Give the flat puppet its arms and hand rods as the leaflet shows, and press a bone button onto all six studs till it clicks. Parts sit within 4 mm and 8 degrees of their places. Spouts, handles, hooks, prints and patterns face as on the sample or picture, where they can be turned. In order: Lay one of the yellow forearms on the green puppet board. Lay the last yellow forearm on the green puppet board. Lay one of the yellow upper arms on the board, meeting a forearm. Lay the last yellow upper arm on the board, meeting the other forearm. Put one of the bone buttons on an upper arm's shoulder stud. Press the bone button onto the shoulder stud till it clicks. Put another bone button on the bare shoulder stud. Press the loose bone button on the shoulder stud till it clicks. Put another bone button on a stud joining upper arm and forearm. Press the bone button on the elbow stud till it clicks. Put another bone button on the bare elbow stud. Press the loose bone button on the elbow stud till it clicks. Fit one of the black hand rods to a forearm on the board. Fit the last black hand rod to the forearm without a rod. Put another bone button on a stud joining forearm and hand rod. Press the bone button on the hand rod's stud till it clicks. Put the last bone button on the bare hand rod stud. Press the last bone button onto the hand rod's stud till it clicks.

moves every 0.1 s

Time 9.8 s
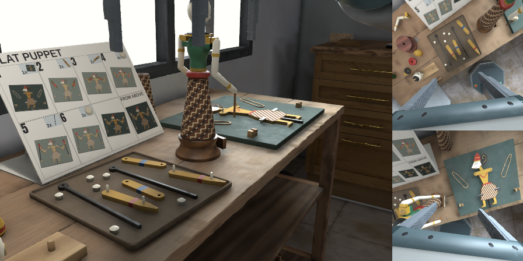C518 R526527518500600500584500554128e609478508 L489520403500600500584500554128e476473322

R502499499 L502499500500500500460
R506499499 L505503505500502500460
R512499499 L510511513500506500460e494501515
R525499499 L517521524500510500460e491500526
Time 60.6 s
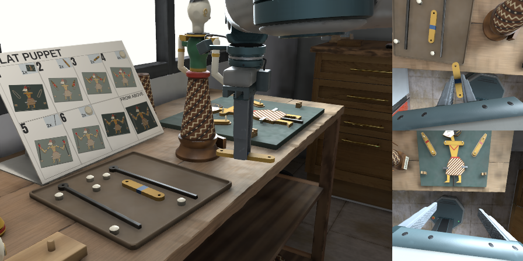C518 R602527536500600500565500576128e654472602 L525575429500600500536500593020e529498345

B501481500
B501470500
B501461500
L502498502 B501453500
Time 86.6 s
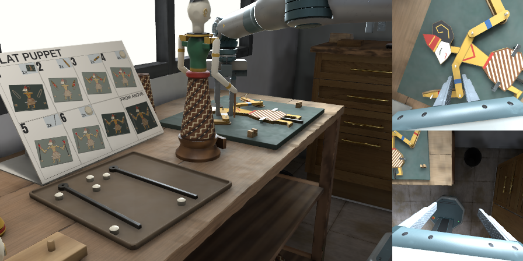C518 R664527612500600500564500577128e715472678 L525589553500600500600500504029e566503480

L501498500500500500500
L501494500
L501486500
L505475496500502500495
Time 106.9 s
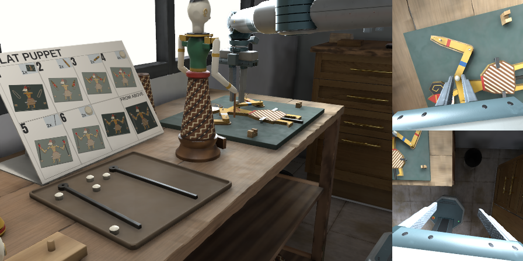C518 R662527612500600500564500577128e713472678 L538585584500600501580501440024e566509503

L501491500e500494504
hold
hold
hold
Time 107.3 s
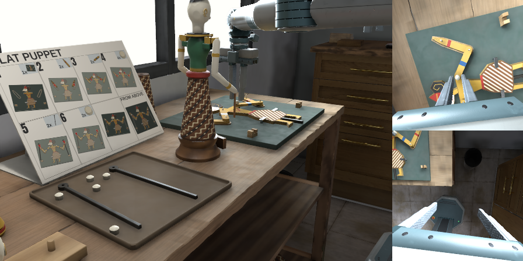C518 R662527612500600500564500577128e713472678 L538583584500600501580501440024e566507503

L501499499500500500476
hold
hold
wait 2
L501502500
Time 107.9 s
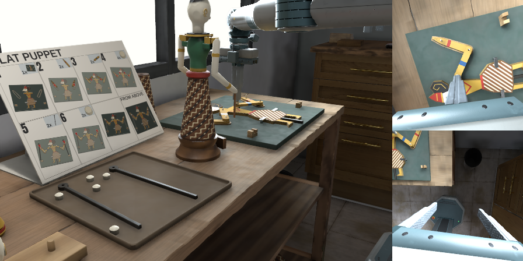C518 R662527612500600500564500577128e713472678 L538583584500600501580500440000e566507503

L501505500
L501510500
L501513500
L501517499
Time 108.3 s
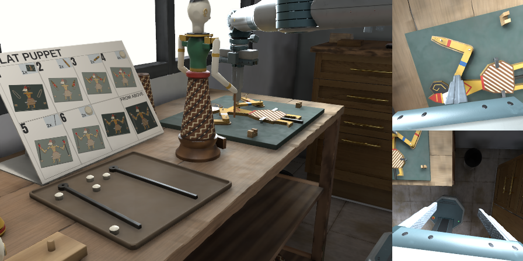C518 R662527612500600500564500577128e713472678 L538584584500600501580501440000e566508504

L501521499
L501522499
hold
hold
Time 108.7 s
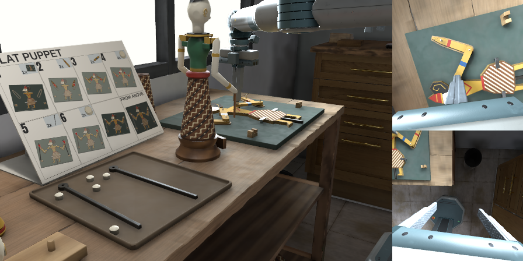C518 R663527612500600500564500577128e713472678 L538585584499600501580501440000e566508504

L501511499
L501501499
L501499499
L501498499500500500524
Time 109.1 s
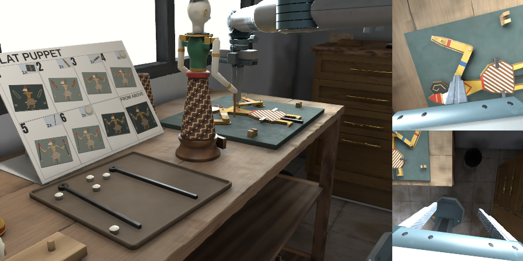C518 R662527613500600500564500577128e713473678 L538584584500600500580500440000e566508504

hold
L502497499
hold
L501498500
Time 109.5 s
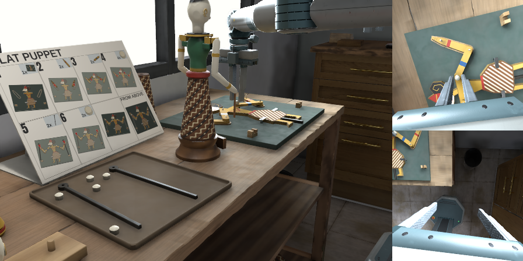C518 R662527612500600500564500577128e713472678 L538584584500600500580500440024e566508504

L501503500
L501508500
L501508500
hold
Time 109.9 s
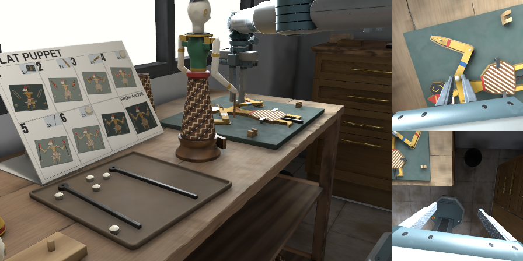C518 R662527612500600500564500577128e713472678 L538586584500600500580500440024e566509504

hold
hold
L501499499500500500476
hold
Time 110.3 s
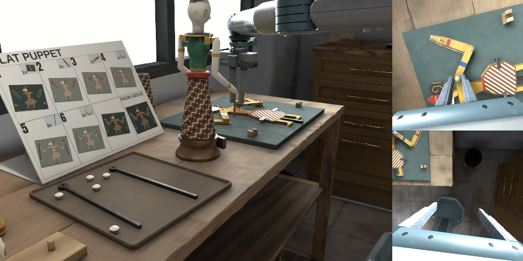C518 R662527612500600500564500577128e713472678 L538587584500600500580500440015e566509504

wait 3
L501498499
hold
L501497499
hold
hold
L501498499
L501499499500500500513
hold
